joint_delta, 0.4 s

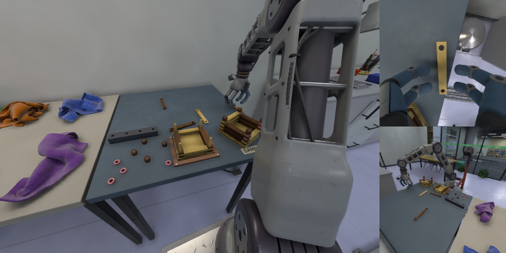R joints 30 31 86 0 62 53, 844 -302 24, 0 0 -100, 12 -99 0, 41, tips 18 -28 131, 18 28 130, -18 28 130, -18 -28 131. Torso joints 192. Base. Head -20 39. Camera 330 161 375, 73 -27 -63, -34 -94 0

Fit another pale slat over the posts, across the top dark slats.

R500504506500490500494t500507500i500497500m500497500r500503500
